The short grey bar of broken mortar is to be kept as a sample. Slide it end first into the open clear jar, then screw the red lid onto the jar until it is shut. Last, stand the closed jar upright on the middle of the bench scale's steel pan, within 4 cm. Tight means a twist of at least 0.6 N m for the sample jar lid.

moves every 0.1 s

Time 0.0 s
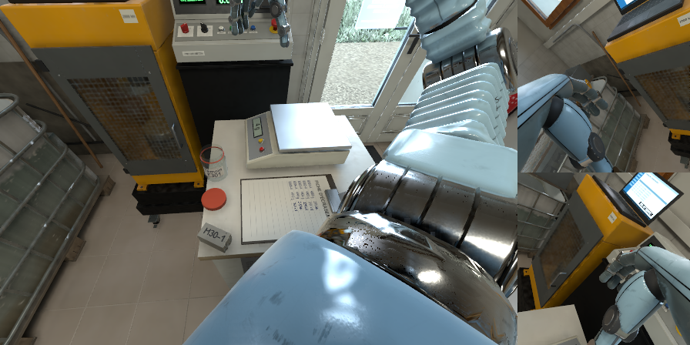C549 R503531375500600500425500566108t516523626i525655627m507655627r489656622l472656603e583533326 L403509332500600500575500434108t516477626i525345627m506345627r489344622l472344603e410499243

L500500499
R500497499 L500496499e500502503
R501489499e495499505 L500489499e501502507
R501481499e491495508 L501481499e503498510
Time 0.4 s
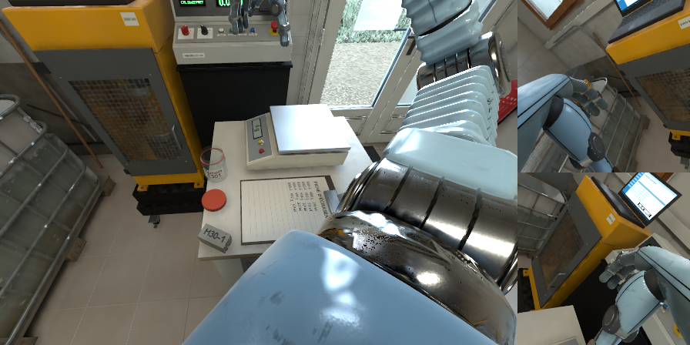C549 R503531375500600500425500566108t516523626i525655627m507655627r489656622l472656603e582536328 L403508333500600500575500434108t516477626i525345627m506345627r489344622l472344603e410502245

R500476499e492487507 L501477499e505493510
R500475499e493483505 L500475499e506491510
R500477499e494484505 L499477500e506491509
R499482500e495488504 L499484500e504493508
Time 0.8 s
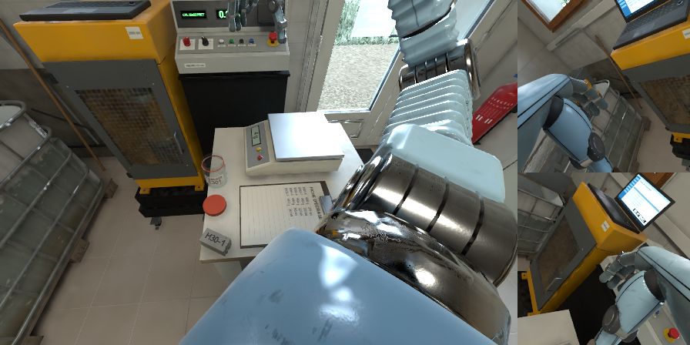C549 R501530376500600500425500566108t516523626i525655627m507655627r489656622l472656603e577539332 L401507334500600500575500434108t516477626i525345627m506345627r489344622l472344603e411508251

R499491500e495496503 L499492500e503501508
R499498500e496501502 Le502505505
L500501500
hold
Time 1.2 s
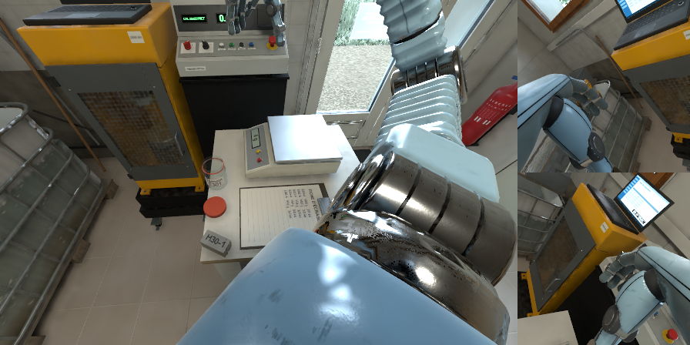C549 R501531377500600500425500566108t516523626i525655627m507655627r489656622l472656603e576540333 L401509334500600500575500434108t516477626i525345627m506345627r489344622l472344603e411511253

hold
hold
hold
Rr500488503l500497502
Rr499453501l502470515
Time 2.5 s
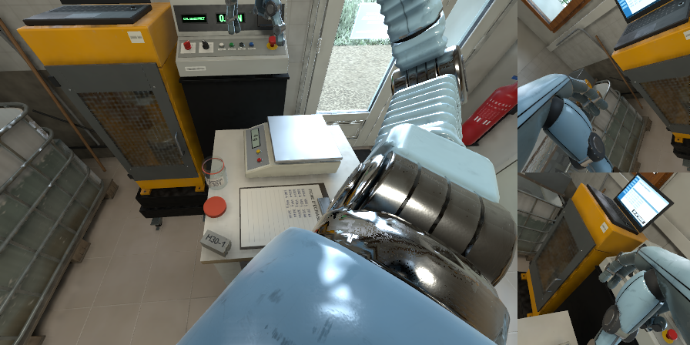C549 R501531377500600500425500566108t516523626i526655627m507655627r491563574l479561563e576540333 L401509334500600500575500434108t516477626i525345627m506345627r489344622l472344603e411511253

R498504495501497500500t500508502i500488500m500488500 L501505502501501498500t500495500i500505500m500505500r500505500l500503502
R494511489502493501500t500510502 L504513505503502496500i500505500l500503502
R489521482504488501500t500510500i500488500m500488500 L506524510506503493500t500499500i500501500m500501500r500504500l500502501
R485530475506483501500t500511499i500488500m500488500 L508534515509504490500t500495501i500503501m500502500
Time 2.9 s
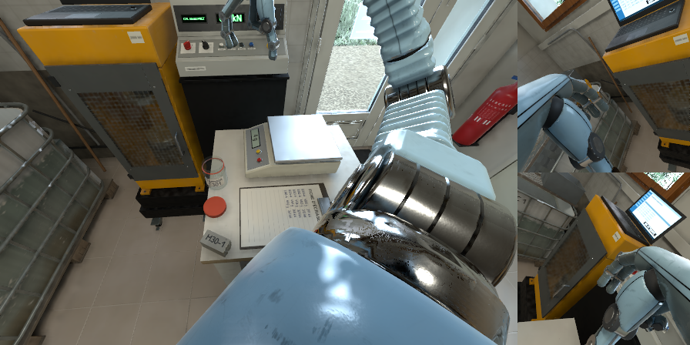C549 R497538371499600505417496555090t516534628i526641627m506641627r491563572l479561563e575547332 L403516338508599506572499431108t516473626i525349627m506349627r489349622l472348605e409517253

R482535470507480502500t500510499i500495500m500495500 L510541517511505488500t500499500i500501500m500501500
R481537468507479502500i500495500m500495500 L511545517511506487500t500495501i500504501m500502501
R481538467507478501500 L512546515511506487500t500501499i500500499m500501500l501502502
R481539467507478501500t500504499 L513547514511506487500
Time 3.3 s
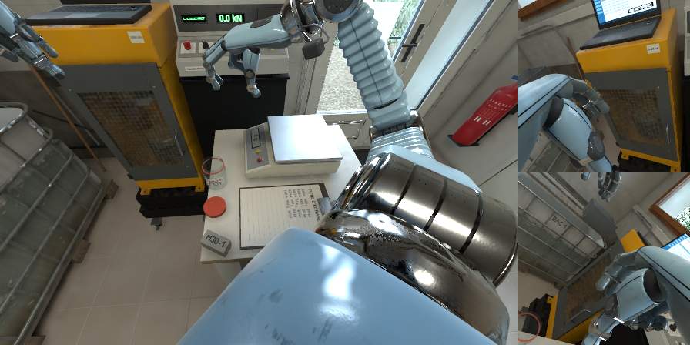C549 R489555358493599516404490525074t516543628i526634627m506634627r491563572l479561563e575566327 L409536346528594521566497425102t516470627i525352628m506351628r489350622l473349606e406538251

R483539467507478502500t500497500i500498500m500497500 L514547513511506487500
R485539466507477502500t500500501i500496500m500496500r500500497l501500498 L514548511511505487500t500501500l500499499
R488539466507477502500t500502500i499500500m501500500r500500499l501500500 L514549508511505488500l499498499
R490540465507477502500i500501500m500502500 L514549506510505488500
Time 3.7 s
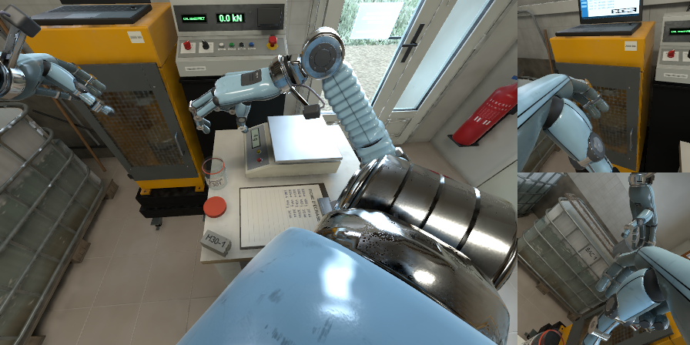C549 R482572343484596523402486489072t516543628i525632627m507632627r491563571l480561562e573582318 L417557351547582532558498419104t516472626i525351627m506351627r489350622l472348606e407562246

R492540464507477502500m500502500 L515549504510505488500
R495540464507478501500 L516549503510505489500
R498539464507478501500 L516550501509505489500
R501539464507477502500e501519471 L516550498509505489500e519539476
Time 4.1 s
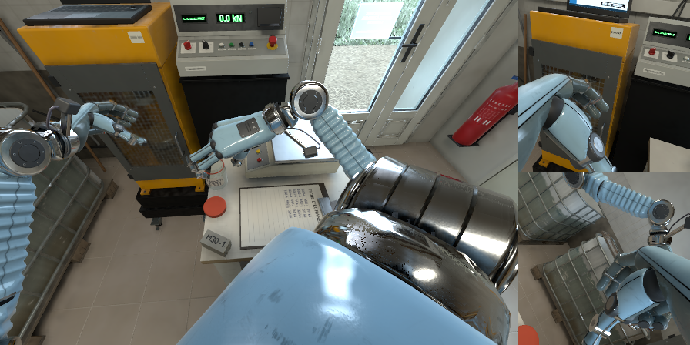C549 R479590327473592527412487455072t516545628i526633627m507633627r491563572l480561562e574593306 L425578353563568538551500414104t516472626i525351627m506351627r489350622l472348606e415583237

R503539463507477502500 L516550497509504490500e520535475
R504539463508478501500 L517550495509504490500
R506539464508478501500 L518550495508504490500
R507538464507478501500 L517550495508504490500
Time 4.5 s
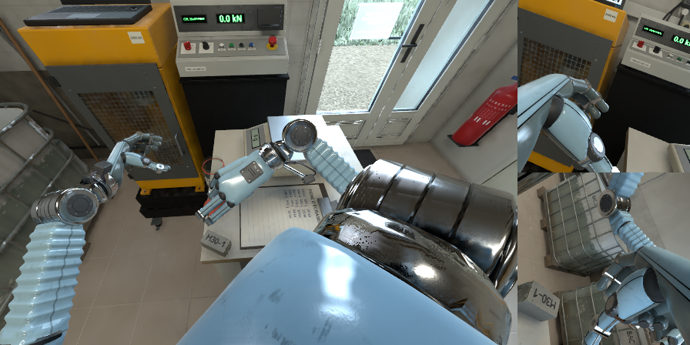C549 R480607311461588526432492427072t516545628i526633627m507633627r491563572l480561562e575599293 L433600351575552541546505411104t516472626i525351627m506351627r489350622l472348606e423597227

R506537465507479501500 L517548495508504490500
R505536467507480501500 L516545495507504491500e506509490
R505528474505484501500 L511536496506503493500e504505495
R504519482503488501500 L506525497504501495500e510506499
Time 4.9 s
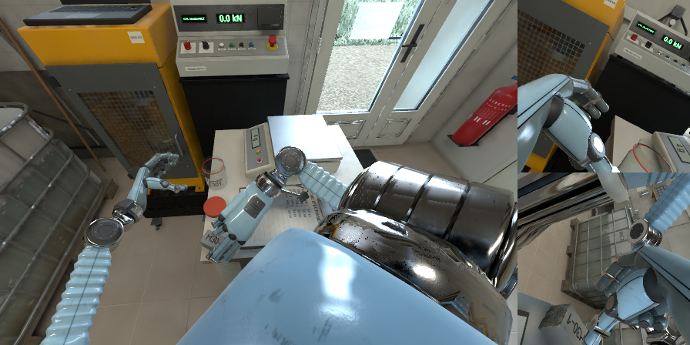C549 R482621298452585523455499411072t516545628i526633627m507633627r491563572l480561562e577600286 L439617349583538542542509410104t516472626i525351627m506351627r489350622l472348606e428602222

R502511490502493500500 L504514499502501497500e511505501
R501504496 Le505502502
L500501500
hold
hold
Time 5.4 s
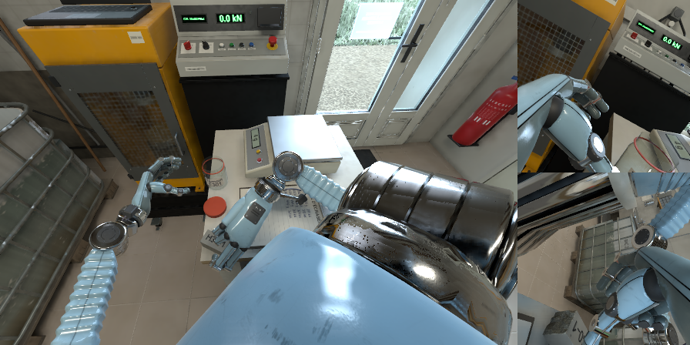C549 R482623296452585522458500409072t516545628i526633627m507633627r491563572l480561562e577600286 L440620349584536542541509409104t516472626i525351627m506351627r489350622l472348606e431604223

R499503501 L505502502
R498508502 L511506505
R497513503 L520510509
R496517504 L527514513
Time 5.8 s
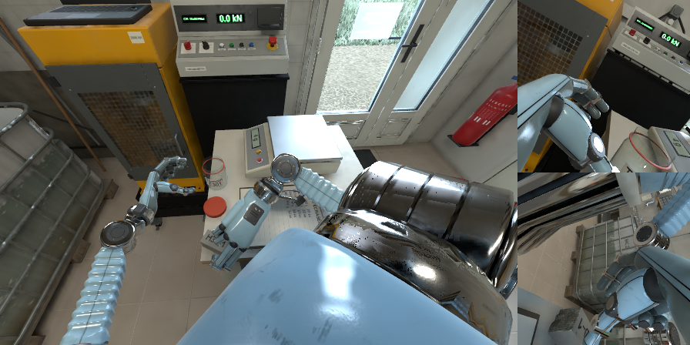C549 R481626297452585522458500409072t516545628i526633627m507633627r491563572l480561562e576601286 L445622351584536541541509409104t516472626i525351627m506351627r489350622l472348606e434604225

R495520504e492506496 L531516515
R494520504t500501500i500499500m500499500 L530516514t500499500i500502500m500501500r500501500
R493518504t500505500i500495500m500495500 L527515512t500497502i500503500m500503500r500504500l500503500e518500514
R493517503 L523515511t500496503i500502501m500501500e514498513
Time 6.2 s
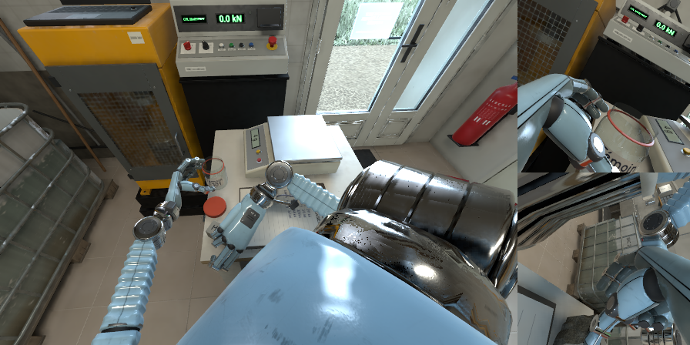C549 R479634299452585523458500409069t515545628i526631627m507632627r491563572l480561562e573603285 L458629357584536541541509409101t516471627i525353627m506352627r489351622l472349607e443606232

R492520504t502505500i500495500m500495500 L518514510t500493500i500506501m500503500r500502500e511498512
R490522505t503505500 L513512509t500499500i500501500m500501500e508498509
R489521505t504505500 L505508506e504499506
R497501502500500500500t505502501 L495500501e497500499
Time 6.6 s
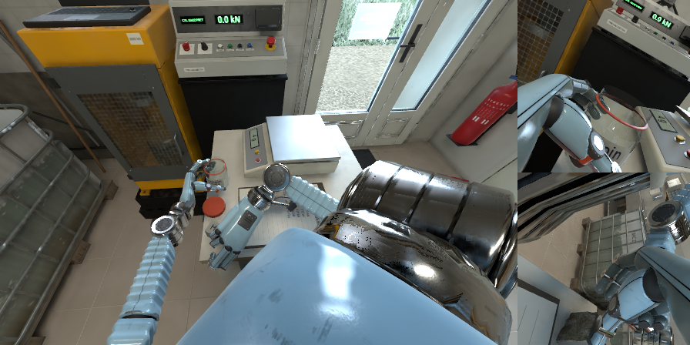C549 R477635300452584527457505410062t509548627i526626627m507627627r491563572l480561562e572604285 L464633361583536542541509409097t516468629i525355627m506354627r489353622l472351606e447605236

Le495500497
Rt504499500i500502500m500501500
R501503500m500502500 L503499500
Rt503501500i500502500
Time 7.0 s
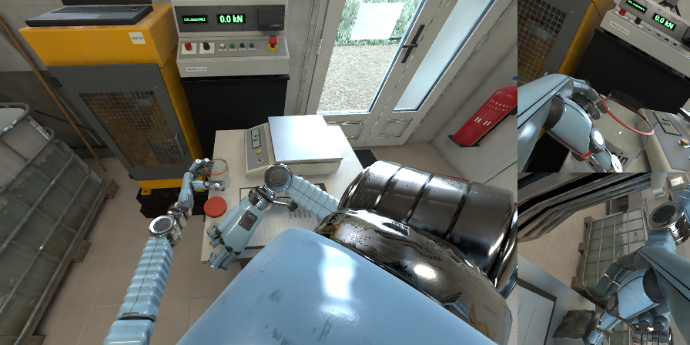C549 R478634300452583529456506410063t513548627i526628627m507628627r491563572l480561562e573603284 L464633360584536542541509409098t516469628i525355627m506354627r489353622l472351606e447605235

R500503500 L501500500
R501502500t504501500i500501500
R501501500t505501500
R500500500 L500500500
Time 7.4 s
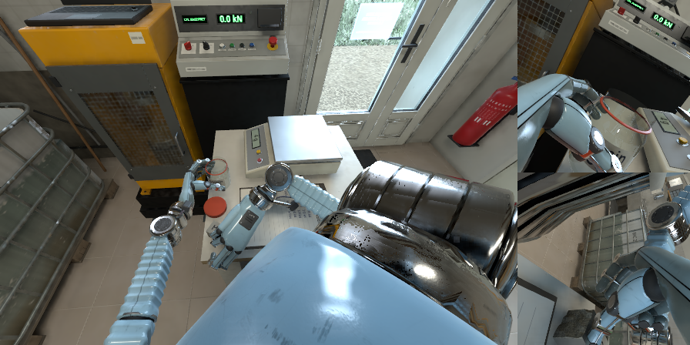C549 R478634300452583528457505410062t514550628i526629627m507629627r491563572l480561562e573603284 L464633360584536541541509409097t516469628i525355627m506354627r489353622l472351606e447605235

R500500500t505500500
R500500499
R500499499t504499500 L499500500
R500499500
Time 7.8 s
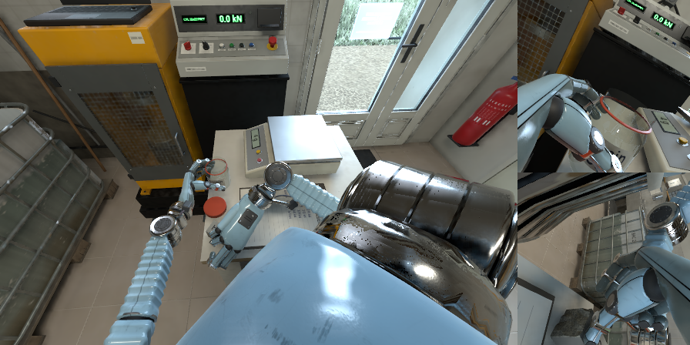C549 R478634300452583527457505410062t517550628i526629627m507629627r491563572l480561562e573603285 L464633360584536541541509409097t516469628i525355627m506354627r489353622l472351606e447605235

R501496501t502494500i500504500m500505500
R502488502498501499500t501493500
R504487507497501500500t499494500
R507495516496502500500t498499500
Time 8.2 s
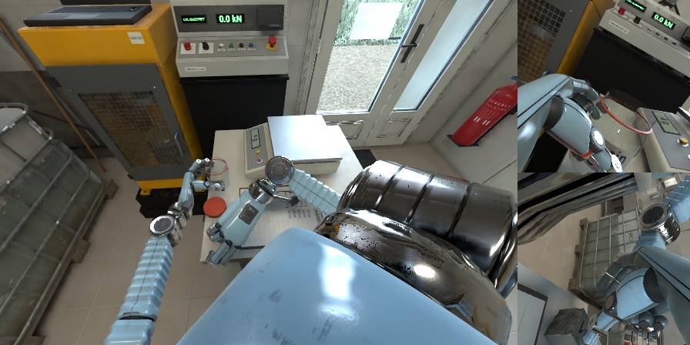C549 R479630302453584526456503410073t519544628i526633627m507633627r491563572l480561562e573602287 L464633360584536542541509409097t516469628i525355627m506354627r489353622l472351606e447605235

R507507519496503500500t498501500 L501500500
R502518511t498501500 L503501501
R498523504t499504500i500495500m500495500 L503502502e501499504
R497521501500500500500t499504500 L502502502e500498504
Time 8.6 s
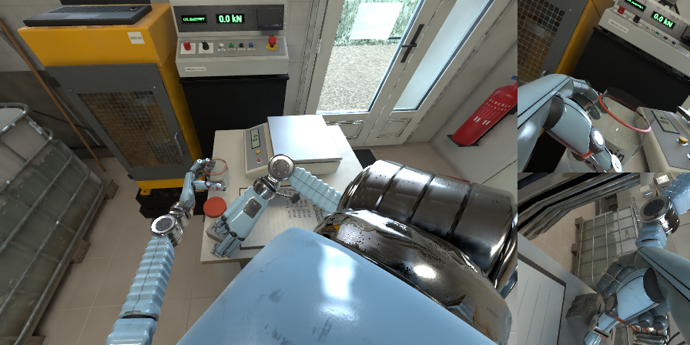C549 R480636307453585523454499411070t516545628i526632627m507632627r491563572l480561562e573603287 L464634360584536542541509409097t516469628i525355627m506354627r489353622l472351606e447604235

R497515501t500504500i500495500m500495500 L502502502e500499503
Rt500504500m500497500 Le500499502
Rt500501500i500499500m500499500
Rt500505500i500496500m500496500r499500498l500500499
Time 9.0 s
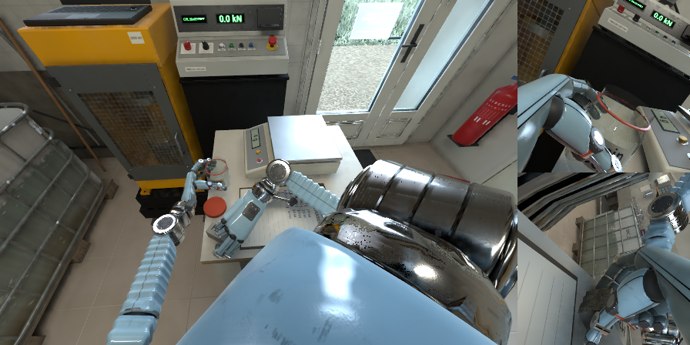C549 R479640307453585523454499411061t516550628i526627627m507627627r491563572l480561562e571604287 L465634361584536542541509409097t516469628i525355627m506354627r489353622l472351606e448604236

Ri500495500m500495500r499500500l500500501 Lt500494499i500505500m500505500r500505500l500505500
Rt500504500i500495500m500495500
Rt500504500i500495500m500495500 Li500505500m500505500r500505500l500505500
Rt500504500i500495500m500495500 Li500505500m500505500r500505500l500504500
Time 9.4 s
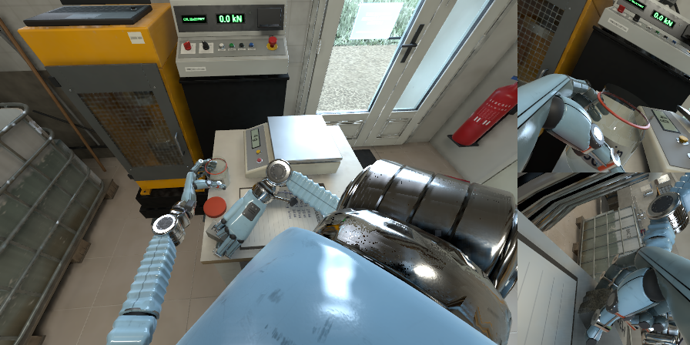C549 R479640307453585523454499411050t516554628i526621627m507621627r490563572l479561563e572604287 L465634361584536542541509409087t516463627i525359627m506359627r489358622l472356606e448604236

Rt500499500i500495500m500495500 Lt500502499i500506500m500505500r500505500l500505500
Ri500495500m500495500 Lt500504499i500500501m500505500r500505500l500504500
Rt500503500i500498500m500498500l501500500 Lm500505500r500505500l500504499
Rt500513500i499495500m500495499r500500497l501500497 Lt500499500i500501500m501500500r500505500l500504500
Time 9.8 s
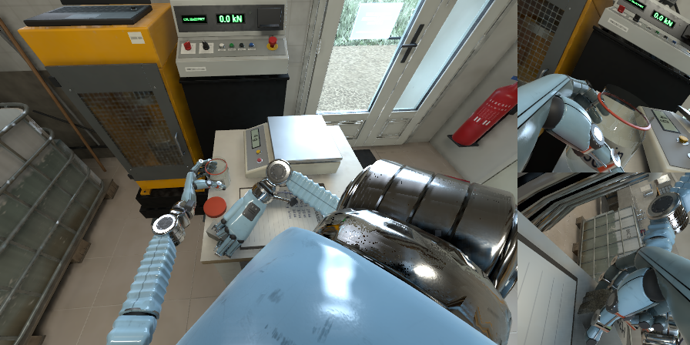C549 R479640307453585523454499411046t516554628i526617628m507617627r490563572l479561563e572604287 L465634361584536542541509409087t516467626i525360628m506364627r489365622l472363606e448604236

Rt501521499i499491499m500491498r500499496 Lt500491501i500507500m500501500
Rt501520498i499488498m500489497l501500496 L500500499t500484503i499513501m500504501
Rt501522496i498479497m500480496r500500496l501500497 Lt500479502i499516501m500508500r500504500
Rt501521495r500500496l501500497 Lt500482502
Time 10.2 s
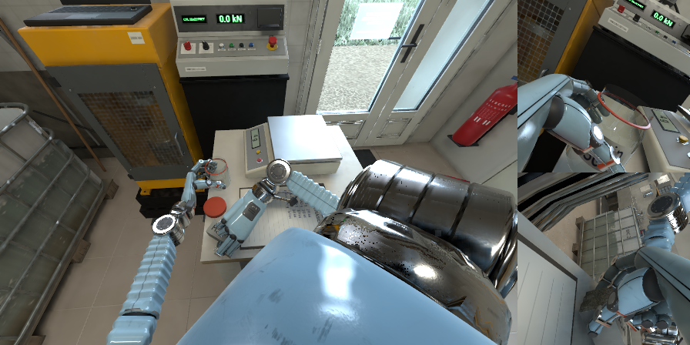C549 R479640307453585523454499411036t516564628i526617628m507617628r490562568l479561558e572604287 L465634361584536541541509409080t516460628i525363627m506364627r489367622l472365607e447604236

R500501500i498479496r500500496l501500497 Lt500483501i499518501m500509500r500505501l500501500
Rr500500496l500500497
hold
Rm498479494r500500496l500500497
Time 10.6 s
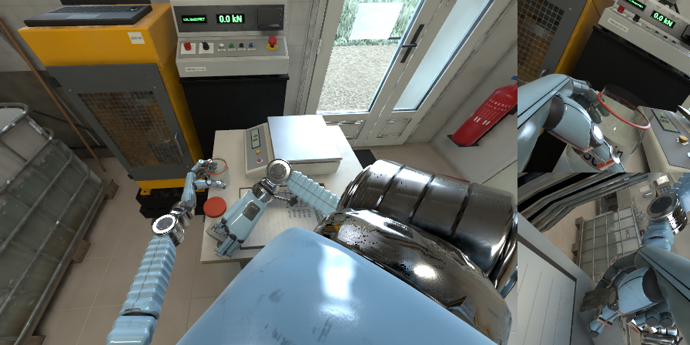C549 R479640307453585523454498411035t516564628i526616628m508617629r491561563l479561555e572604287 L465634361584536542541509409079t516459628i525363627m507364627r489368623l472366607e447604236

hold
R500498501r499501497l500501497
R501489503
R503477508
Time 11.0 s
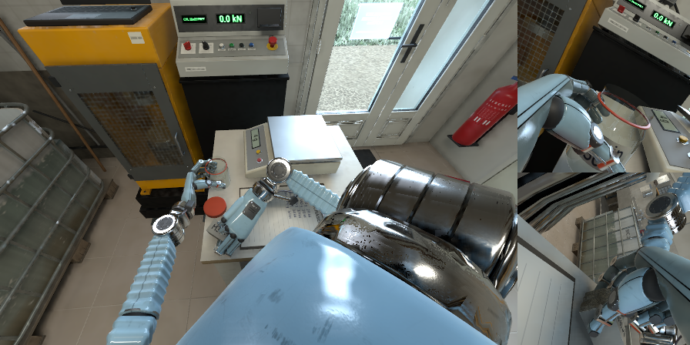C549 R480638308453585523454499411035t516564628i526616628m506616629r490562560l478563551e572603288 L465634361584536542541509409079t516459628i525363627m507364627r489368623l472366607e448604236

R507468518t502520496r500502499
R509463527499500500500e500491523
R510461530497501500500 L500500500500500499500
R507463524492502500500r499502499 L499495500
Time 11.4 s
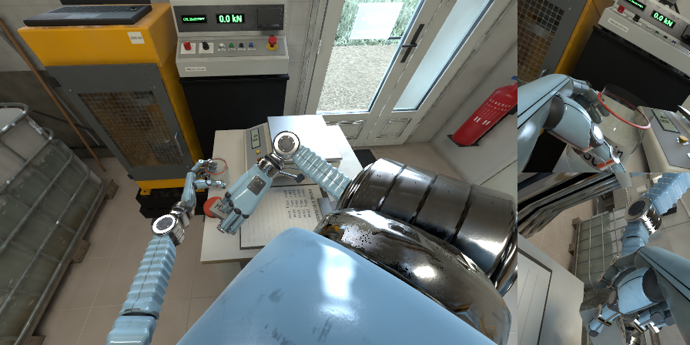C549 R484623318454586522453497412035t516565628i526616628m506616629r491563559l478563551e573599297 L465634361584536542541509409079t516459628i525363627m507364627r489368623l472366607e448604236

R501468511484503500500 L500487500e482496497
R495473500478503500500 L499477497502500503500e466492492
R492478493476503500500 L495471488504500508500
R492482490476504500500 L493473478506501512500
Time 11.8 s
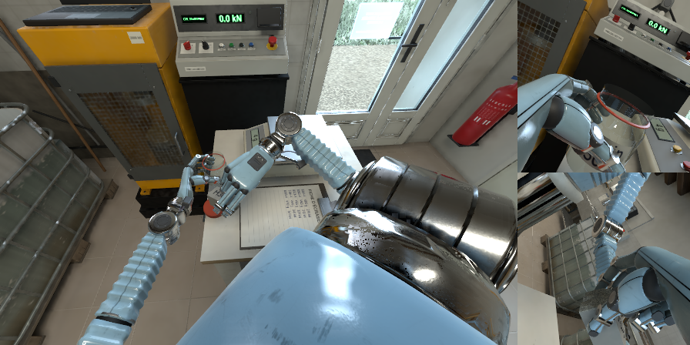C549 R483611318454589497450471419035t516565628i526616628m506616629r490564558l478563551e569598303 L464626359581539543541514410079t516459628i525363627m506365627r489368623l472366607e433600232

R492483488476504500500 L492483470509501517500
R492483489477504500500 L491490467510501520500
R493483489477504500500 L491492465511501521500e495511462
R493484490477504500500 L490492466511501521500e495509463
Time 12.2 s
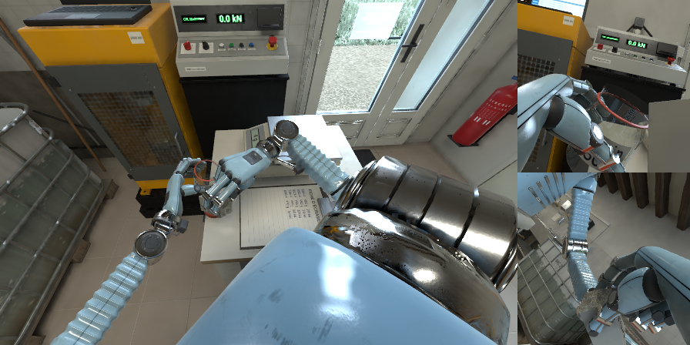C549 R479603312453582468445445438035t516565628i526616628m506616629r490564558l478563551e566601301 L459621346568554550534538414079t516459628i525363627m506365627r489368623l472366607e422599219

R493486490478504500500 L490493465510501521500e487500467
R494488491482503500500 L491493466511501521500e482493470
R496491493487502500500 L491493466511501520500e481489472
R498495496492501500500 L491495467510501520500
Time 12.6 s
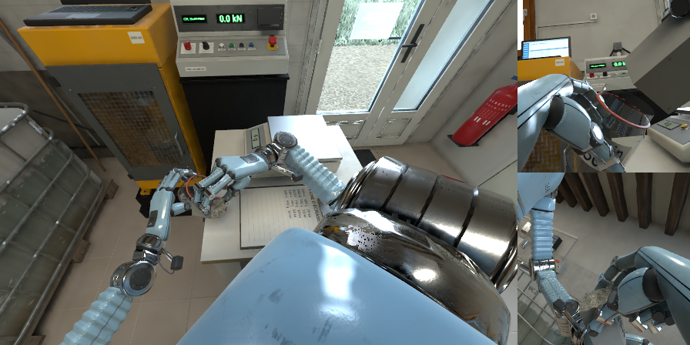C549 R477597308452571448442430458035t516565628i526616628m506616629r490564558l478563551e565604296 L453619331549564559518559422079t516459628i525363627m506365627r489368623l472366607e416598205

L491496469510501519500
R500499500 L492497475509501516500
L494498482506501512500
L497499490503500508500
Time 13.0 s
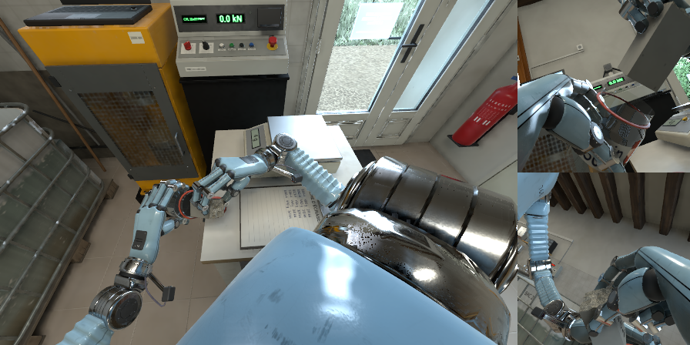C549 R476597308452569446442429460035t516565628i526616628m506616629r490564558l478563551e565604296 L449618320534566567501571430079t516459628i525363627m506365628r489368623l472366607e411594196

L499499496
hold
L499500500
hold
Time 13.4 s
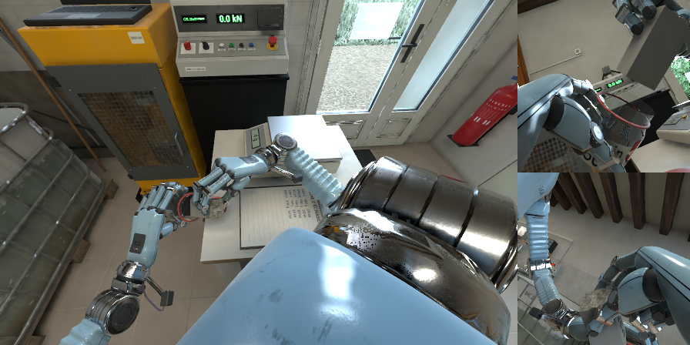C549 R476597308452569447442429460035t516565628i526616628m506616629r490564558l478563551e565604296 L449618319532566568499572431079t516459628i525363627m506365628r489368623l472366607e411594195

hold
R498505501501501502500
R495510502502501504500
R492512504502500504500t503519495m500480493
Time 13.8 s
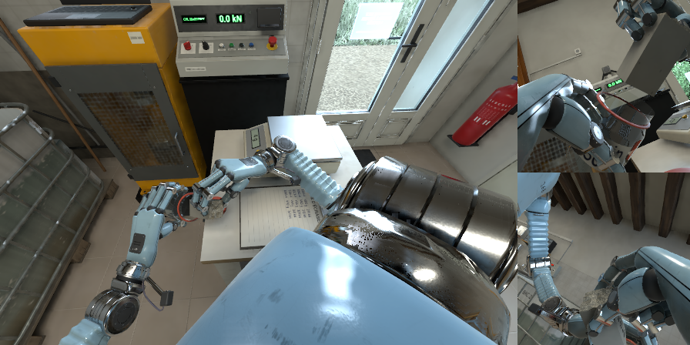C549 R475599308449569448444428459035t516565628i526616628m506616629r490564558l478563551e563605295 L448618319532566568499572431079t516459628i525363627m506365628r489368623l472366607e411594195

R490511505502500502500
R488509506
R488507506
R488508506
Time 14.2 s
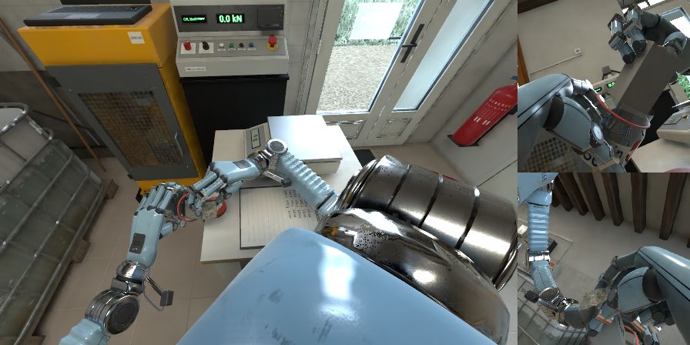C549 R470604311448568449445427458036t518564627i526617629m507616629r490564558l478563551e558606297 L448618319532566568499572431079t516459628i525363627m506365628r489368623l472366607e411594195

R487507506
R488506505
R491505504
R495503502
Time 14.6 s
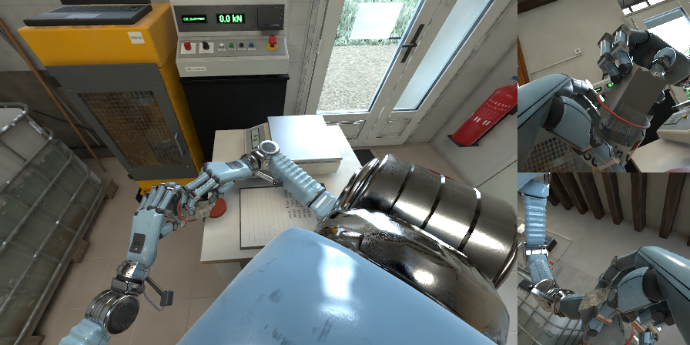C549 R465607313448568449445427458036t518564627i526617629m507616629r490564558l478563551e553607300 L449618319532566568499572431079t516459628i525363627m506365628r489368623l472366607e411594195

R499500501
hold
hold
R500500499t500515498i498484497m499485496
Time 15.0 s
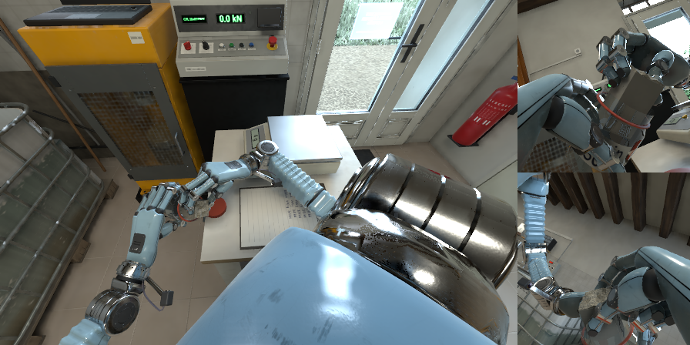C549 R465608314448569449445428458036t518564627i526617629m507616629r490564558l478563551e553607300 L449618319532566568499572431079t516459628i525363627m506365628r489368623l472366607e411594195

Rt500505500i499494500m500494499
Rt500499500i500501500m500501500
Rt500496500i500503500m500503500
Rt500496500i500504499m500504499
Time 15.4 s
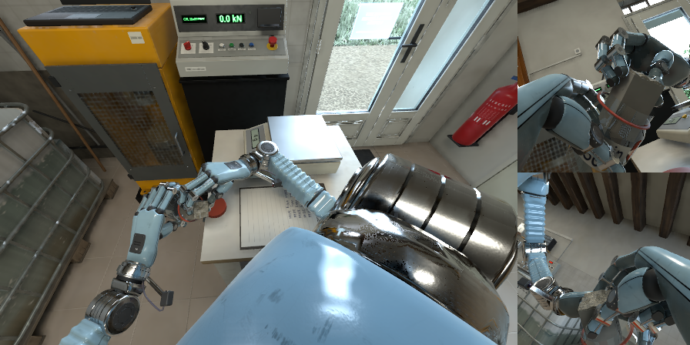C549 R465608314448569449445427458042t518560628i526620629m507619629r490564558l478563551e553607300 L449618319532566568499572431079t516459628i525363627m506365628r489368623l472366607e411594195

hold
R502499499t500493500i500506499m500507499r500500502l500500502
R507495497t499491500i500507499m500508499r500500505l501498504
R513490495t499493500i500504499m500505499r501499505l501498508 L502498499
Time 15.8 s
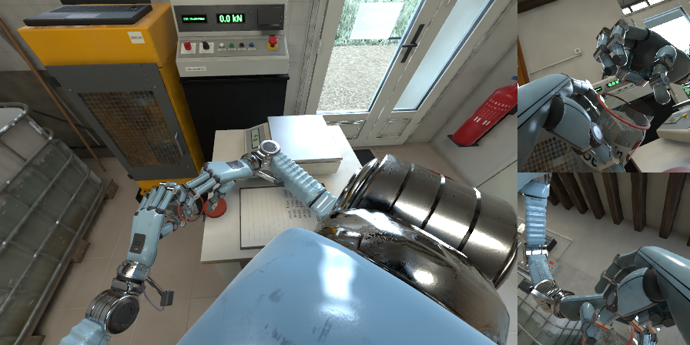C549 R467606313448569449445428458058t517553628i526627628m507627628r490564561l478561554e554607299 L449618319532566568499572431079t515459628i525363628m506365628r489368623l472366607e411594195

R516482499503498499500t499485499i500513499m500513499r501499509l501499504 L506499496499501498500
R513475507506495497500t499480500i500518499m499519499l500500502 L512501494496503495500
R500473520508492496500t500483501i500516500r499500506l501500502 L520504491493505492500
R488476531510490495500t500490501r499500503l501500502 L526505488492506489500
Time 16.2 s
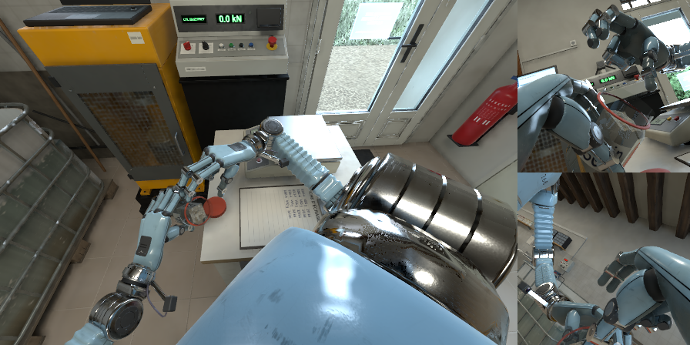C549 R470596319456576452446435446095t516534629i526645627m507645627r491563570l479561559e556602307 L456620316541568561502566425079t515459628i525363628m506365628r489368623l472366607e411594194

R485483532512489494500m500502500l501500502 L529505485491506488500
R487491526512489494500r500500501l501500502 L530505485490506488500
R490500519512489494500l501500502 L532505484490507488500
R493509515513489494500l501500502e483474527 L532505485490507488500
